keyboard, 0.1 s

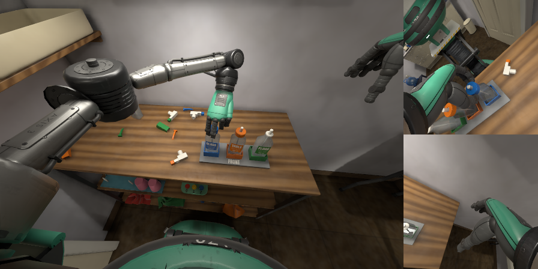R 396 189 310, 0 100 0, 28 0 96, 96, tips 15 -12 123, 21 106 124, 4 106 125, -13 107 122, -28 104 102. L 38 371 322, 0 100 0, 28 0 96, 34, tips 16 -22 124, 24 -71 125, 6 -71 125, -10 -43 56, -22 -42 51. Base. Camera 545, -1 78 62, 100 1 0

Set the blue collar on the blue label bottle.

L> z6
